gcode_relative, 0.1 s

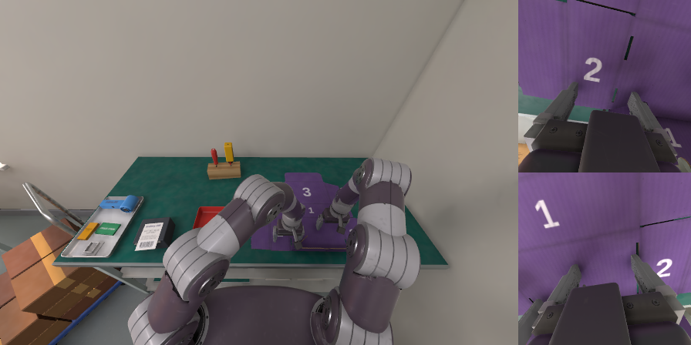R 428 -324 15, 1 0 -100, 0 -100 0, 94. L 366 -118 23, 0 0 -100, 0 -100 0, 94. Base. Head 1 44. Camera 21 1 761, 72 1 -70, 1 -100 0

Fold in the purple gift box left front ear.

T1 G91 G1 X0.0 Y0.0 Z0.0 A0.0 B0.0 C0.0 S94.0
T2 G91 G1 X-6.4 Y-4.3 Z0.2 A0.0 B0.0 C0.0 S94.0
